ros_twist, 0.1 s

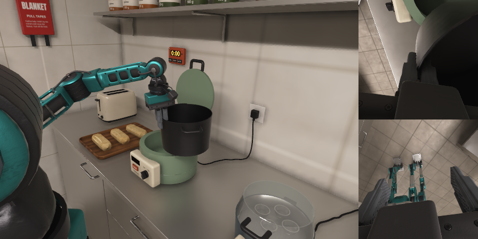R 484 -225 374, 0 0 -100, 0 -100 0, 94. L 502 458 299, 9 5 -99, 89 45 10, 9. Camera 584 -316 628, -2 93 -37, 100 4 2

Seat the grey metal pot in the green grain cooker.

right_twist: {linear: {x: 0.000, y: 0.000, z: 0.000}, angular: {x: 0.00, y: 0.00, z: 0.00}}
right_gripper: {position: 0.094}
left_twist: {linear: {x: -0.061, y: 0.057, z: -0.011}, angular: {x: -0.01, y: -0.01, z: 0.68}}
left_gripper: {position: 0.000}
